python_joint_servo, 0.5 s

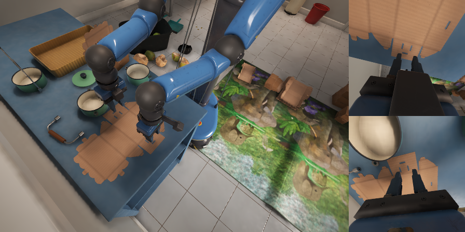R joints -18 31 64 -1 -95 -73, 601 -64 61, 0 0 -100, -100 0 0, 30. L joints -9 27 70 0 -97 -73, 595 128 57, -1 1 -100, -99 -14 0, 30. Torso joints 704. Base. Camera 768 309 593, -46 -27 -85, -64 76 10
right.servo_j([-0.307, 0.543, 1.112, -0.015, -1.651, -1.268])
right.gripper.move(0.030)
left.servo_j([-0.152, 0.463, 1.225, 0.004, -1.686, -1.278])
left.gripper.move(0.030)
torso.move(0.704)
base.move(0.000, 0.000, 0.000)

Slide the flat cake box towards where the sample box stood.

right.servo_j([-0.299, 0.592, 0.959, -0.012, -1.553, -1.326])
left.servo_j([-0.175, 0.493, 1.117, 0.007, -1.606, -1.339])
